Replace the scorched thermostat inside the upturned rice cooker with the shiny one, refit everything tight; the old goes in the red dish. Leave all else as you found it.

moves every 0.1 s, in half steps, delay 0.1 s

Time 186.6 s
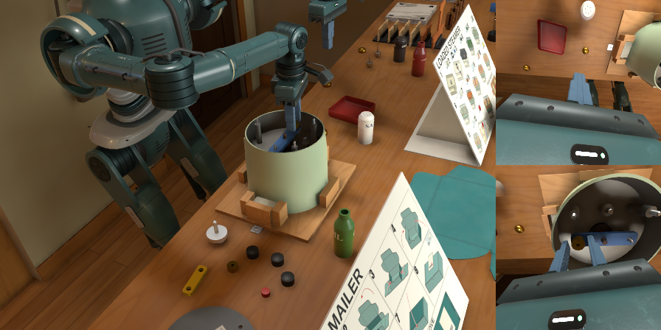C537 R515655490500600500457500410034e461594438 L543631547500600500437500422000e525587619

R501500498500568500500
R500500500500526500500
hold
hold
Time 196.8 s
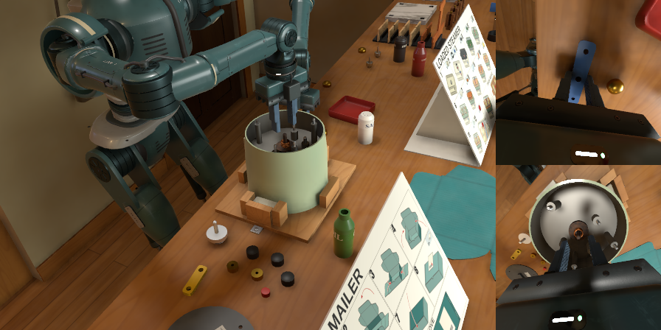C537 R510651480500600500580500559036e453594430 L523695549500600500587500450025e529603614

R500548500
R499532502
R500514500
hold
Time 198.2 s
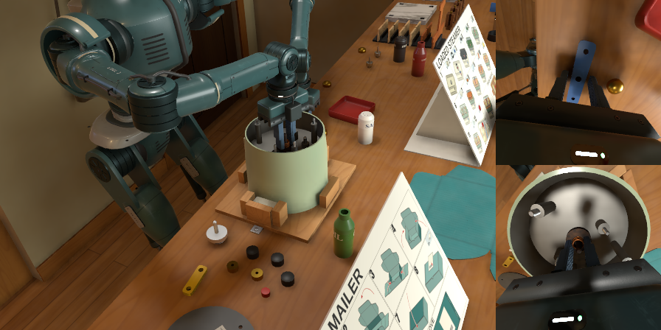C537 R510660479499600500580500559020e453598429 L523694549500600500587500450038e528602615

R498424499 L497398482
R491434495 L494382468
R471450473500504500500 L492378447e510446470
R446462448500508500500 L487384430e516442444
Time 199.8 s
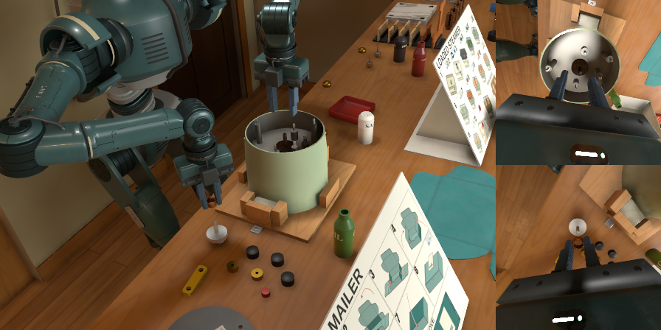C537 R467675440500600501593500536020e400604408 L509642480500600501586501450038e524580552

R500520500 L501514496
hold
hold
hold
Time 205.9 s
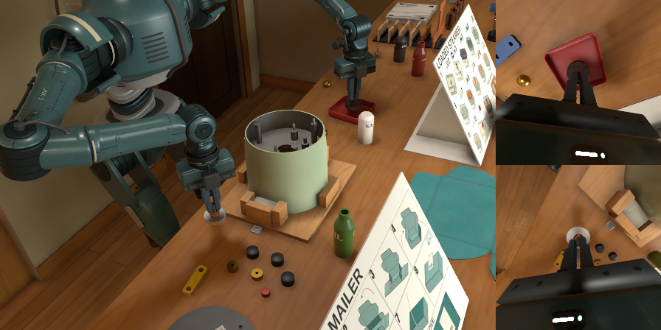C537 R468666442500600500592500539007e402600408 L565683565500600500596500528007e525599622

R544380540500488500500e558454504 L500512500
R556392552502488501500e578456511 L500504500
R570410563501490503500e600456523
R583424574500490500500e613458535
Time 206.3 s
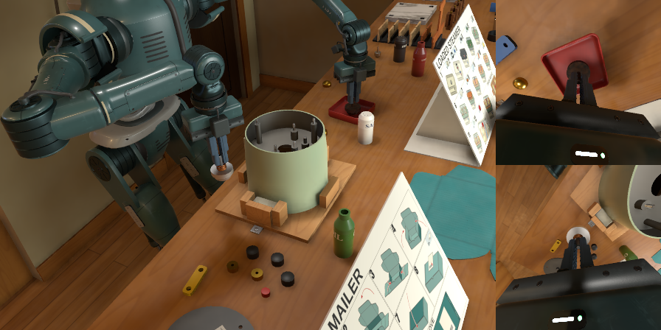C537 R478642451500600500588500547007e418591411 L565685565500600500596500528007e525600621

R592446583500488500500e619466548
R599470590500488500500e620476559
R597494587500490500500e613488567
R589516580501490498500
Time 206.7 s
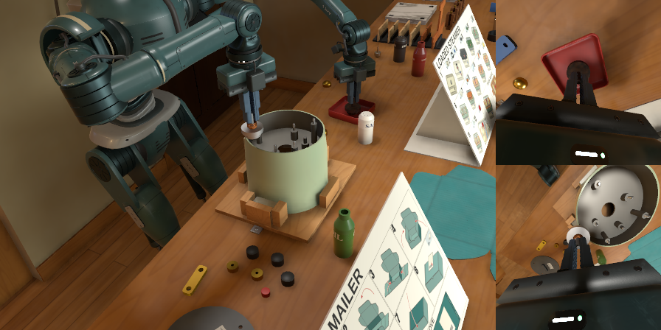C537 R498632469499600500584501554007e443585423 L565685565500600500596500528007e525600621

R568538561501492498500
R539558534501494498500
R516570509
R504576499
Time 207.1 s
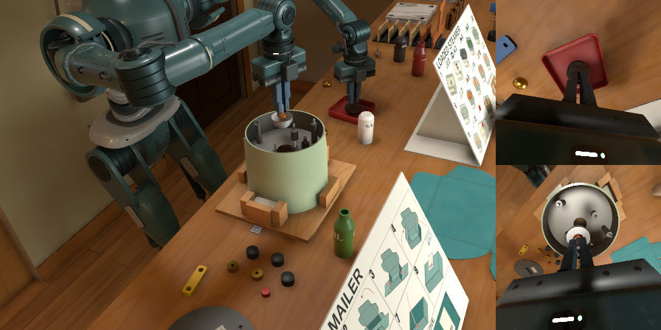C537 R509641480499600500581500558007e453590430 L565685565500600500596500528007e525600621

R503566499
R500544500
R500522500
hold
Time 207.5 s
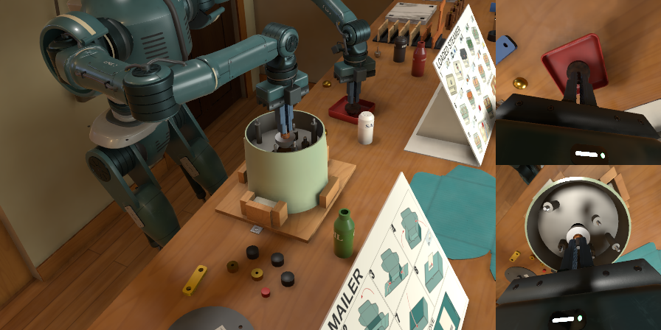C537 R510652480500600500581500559007e453595430 L565685565500600500596500528007e525600621

R501502498
hold
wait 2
R500502500
R500506500
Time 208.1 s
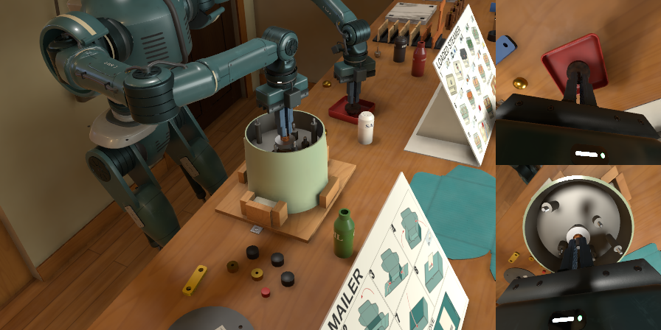C537 R510653480500600500581500559007e453595429 L565685565500600500596500528007e525600621

R502510501
R502512501
R500512500
R500512500
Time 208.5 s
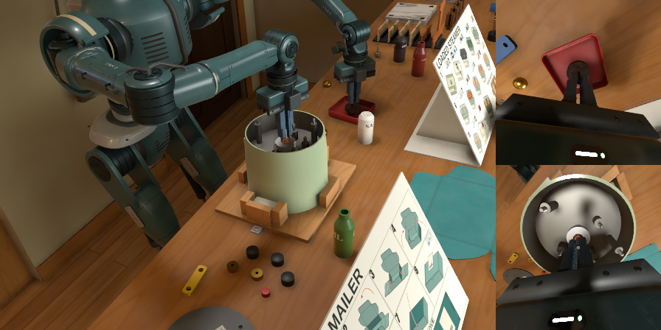C537 R510655480500600500581500559007e453596430 L565685565500600500596500528007e525600621

R500512500
R502512501
R502510501
R500506500
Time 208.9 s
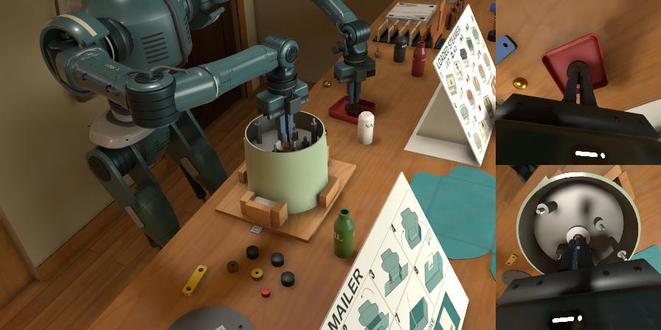C537 R510658480500600500581500559007e453598430 L565685565500600500596500528007e525600621

hold
hold
R500500500 L500500500
hold
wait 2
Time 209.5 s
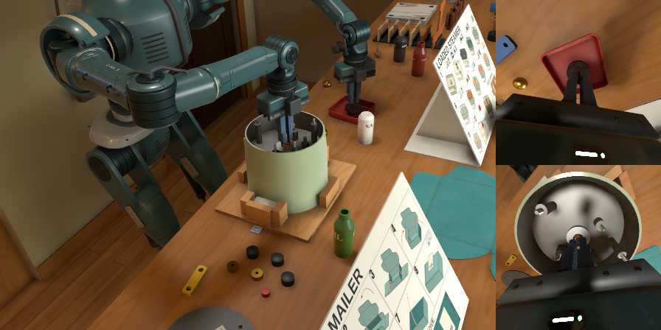C537 R510658480500600500581500559007e453598430 L565685565500600500596500528007e525600621

R500500500500500500527 L500500500500500500530
hold
hold
hold
hold
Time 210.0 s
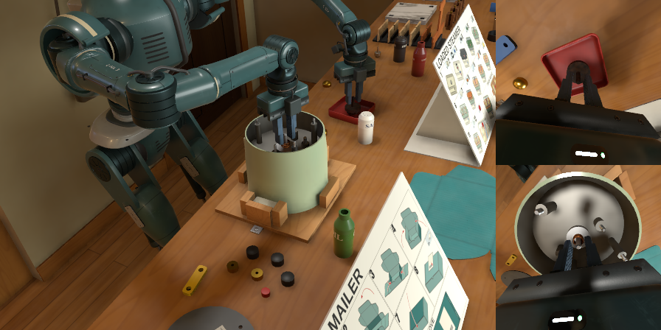C537 R510658480500600500581500559033e453598430 L565685565500600500596500528030e525600621

hold
R500498500 L500498500
R500470500 L498476499500504500500
R501438498 L492450497500508500500
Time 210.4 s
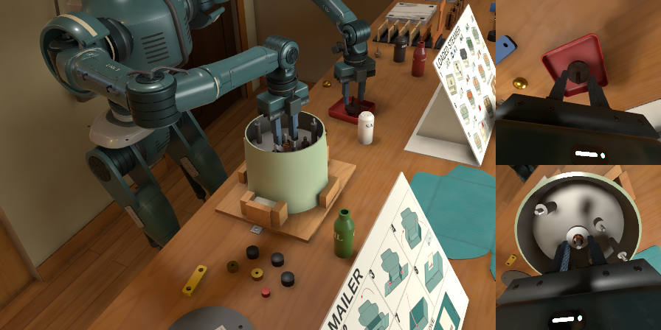C537 R510657480500600500581500559034e453597430 L565684565500600500596500528037e525599622

R496412488 L465450486500522500500
R489406469 L433470473500538500500
R480430434 L403500461500552500500
R472470402 L387524454500558500500
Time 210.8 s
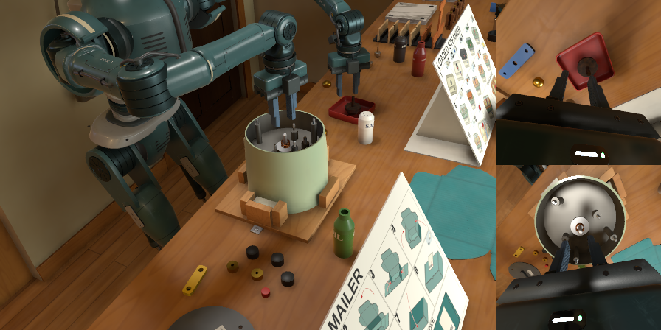C537 R508639475500600500581500559034e448589426 L555676562501600500600499508037e523597625

R465512385 L381542452501560503500e511506478
R464538380 L387548454501560503500
R466556386 L409546463499550502500
R468566388 L430540475499538502500
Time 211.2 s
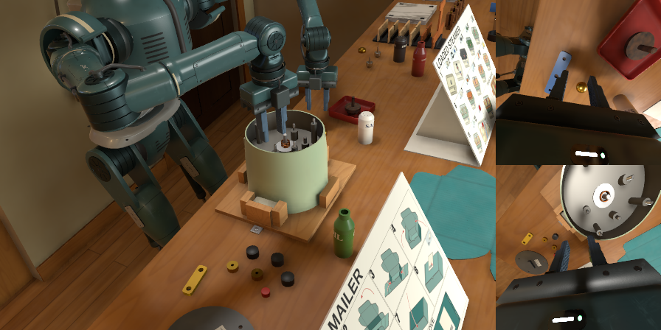C537 R502641454500600501581500558034e436591418 L534683553500600501595500470037e526599621

R468576394 L459530484500524500500
R470582399e444528479 L477522492500514500500
R473592405 L491512497
R475596411 L498504499499502502500
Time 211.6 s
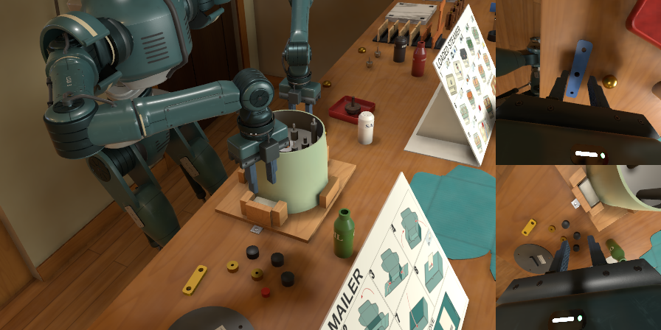C537 R495659429500600501581500559034e420600411 L523691549500600501587500450037e528602616

R477606423
R481606437
R487594456498502499500
R494574475
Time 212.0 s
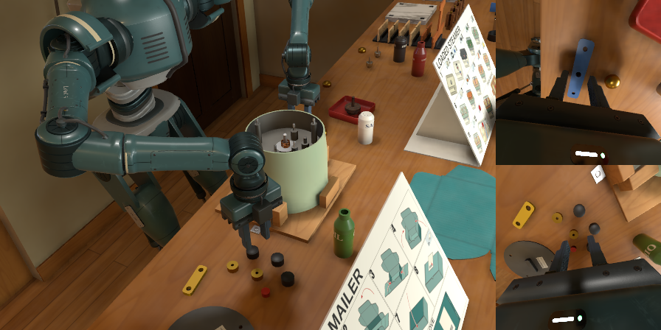C537 R490681414499600501581500559034e417608411 L523691549500600500587500450037e528602616

R497550489
R499530497
R500514500
hold
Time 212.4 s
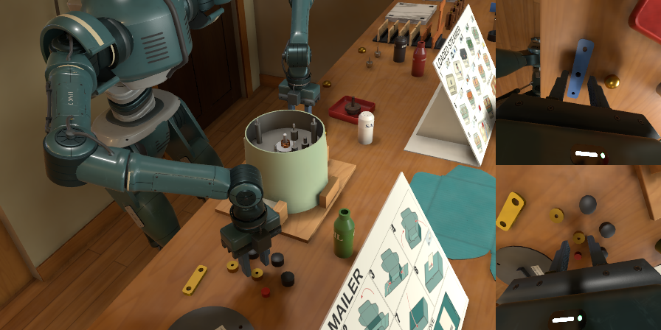C537 R489691412500600500581500558034e418612411 L523691549500600500587500450037e528602616

hold
hold
hold
R500512500 L500510500
R500522500 L500520500498502499500
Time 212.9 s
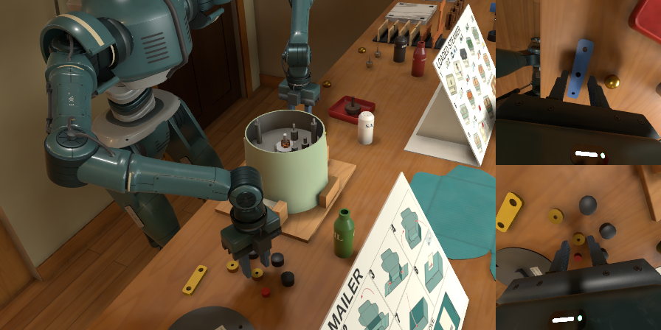C537 R489692412500600500581500558034e418612412 L523691549500600500587500450037e528603616

R500524500 L500522500
R502518501 L500516500
hold
hold
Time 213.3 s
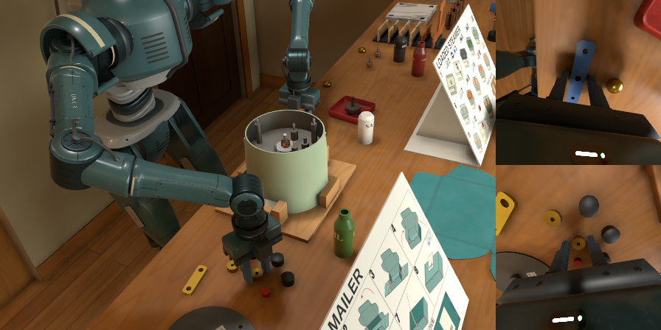C537 R489696412500600500581500558034e419614412 L523695549500600500586500449037e528604615

L500500500
hold
L500500500500500500463
hold
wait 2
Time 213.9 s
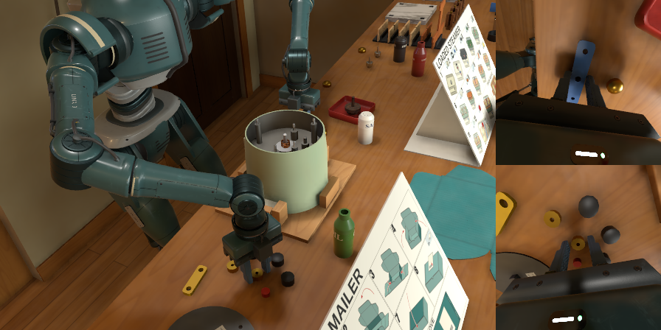C537 R489695412500600500581500558034e419614412 L523695549500600500586500449026e528604615

L500494500
L500466500
L499430497
Re500502500 L497398489e496454513
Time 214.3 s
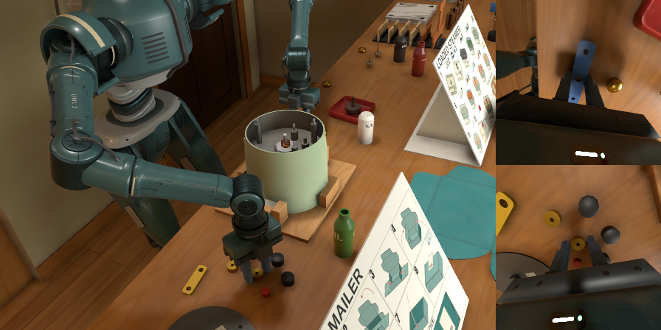C537 R490695412500600500581500558034e419614412 L523690549500600499586500449025e527601617

L496378480e497446503
L495370465502500501500e503446491
L491376453e509448472
L488390435e516448444
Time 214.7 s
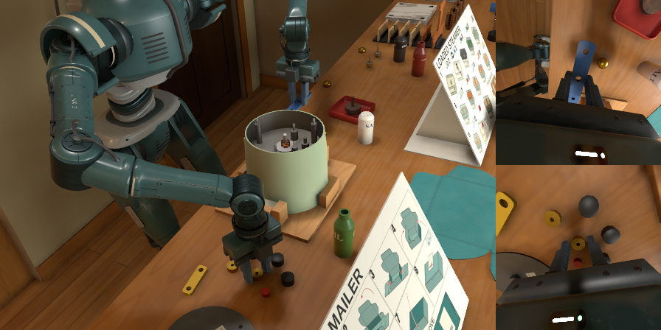C537 R489695412500600500581500558034e419614412 L522665544500600500586500449025e528590615

R500502500 L486398415e520448422
L481418399e519452399
L478436387
L477456379
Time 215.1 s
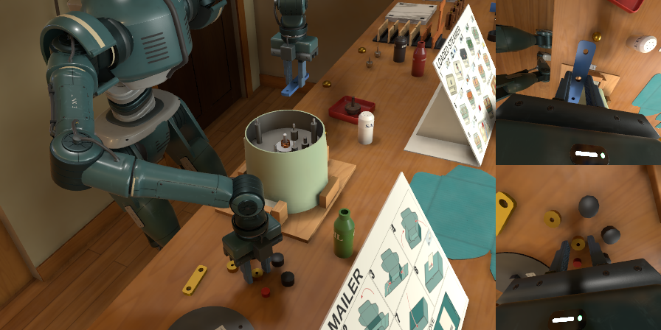C537 R489696412500600500581500558034e419614412 L519645525500600500586500449025e531580595

L475474374
L474490369499500497500
L476504370e480500371
L477518379e472508381
